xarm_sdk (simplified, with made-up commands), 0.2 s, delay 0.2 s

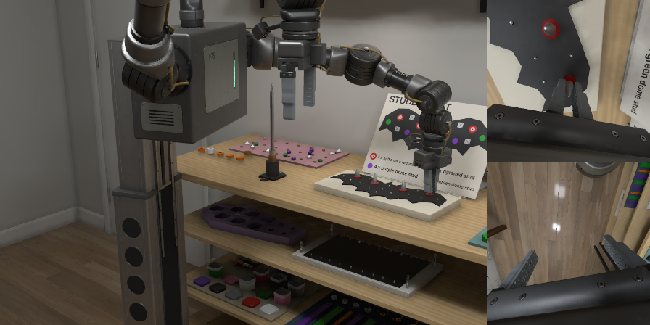R 477 -416 450, 0 0 -100, 0 100 0, 110. L 651 361 52, 0 0 -100, 65 76 0, 13. Base. Camera 804 -1465 679, -37 88 -29, 92 38 -2
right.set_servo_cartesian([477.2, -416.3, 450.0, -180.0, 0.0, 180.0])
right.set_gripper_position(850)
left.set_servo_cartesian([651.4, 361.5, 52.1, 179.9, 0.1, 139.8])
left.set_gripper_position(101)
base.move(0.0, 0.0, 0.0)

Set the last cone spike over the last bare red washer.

right.set_servo_cartesian([476.9, -416.2, 450.2, -180.0, 0.0, 180.0])
left.set_servo_cartesian([651.1, 361.8, 45.9, 179.8, 0.1, 139.8])
left.set_gripper_position(2)
